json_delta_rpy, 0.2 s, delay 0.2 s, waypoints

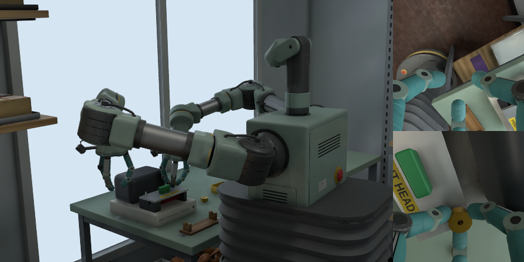R 558 -120 103, 17 4 -98, 58 -81 7, 22, tips 0 -18 145, 18 9 147, -15 11 145. L 510 216 196, 0 0 -100, 99 -11 0, 36, tips 0 26 147, 22 -13 146, -22 -13 147. Base. Camera -575 1279 658, 58 -79 -20, -81 -59 -3

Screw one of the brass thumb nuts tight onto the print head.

{"right": {"position": {"x": 0.7, "y": 0.5, "z": -0.1}, "rotation": {"roll": 7.3, "pitch": 2.4, "yaw": -38.5}, "grip": 0.05, "thumb": {"thumb_x": 0.0, "thumb_y": 7.8, "thumb_z": -3.3}, "index": {"index_x": -13.3, "index_y": -5.4, "index_z": -6.7}, "middle": {"middle_x": 8.3, "middle_y": -8.1, "middle_z": -4.7}}, "left": {"position": {"x": 0.1, "y": 0.5, "z": -0.9}, "thumb": {"thumb_x": 0.0, "thumb_y": -0.1, "thumb_z": 0.0}, "index": {"index_x": 0.1, "index_y": 0.0, "index_z": -0.1}, "middle": {"middle_x": -0.3, "middle_y": -0.2, "middle_z": 0.1}}, "base": {"forward": -0.4, "left": 0.3, "turn_left": 0.0}}
